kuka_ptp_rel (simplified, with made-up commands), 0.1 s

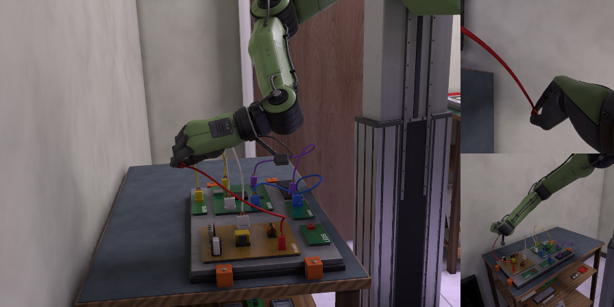R joints -27 63 75 -86 68, 147 -741 998, -72 -41 -56, 33 -91 25, 1, tips 15 36 124, 16 58 125, 6 45 62, -10 43 56. Torso joints 862. Base. Camera 1052 -966 1271, -91 33 -27, 35 93 -5

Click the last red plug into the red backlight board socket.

PTP_REL {A1 -5.29, A2 1.51, A3 4.12, A4 2.04, A5 5.16}
GRIP(0.0)
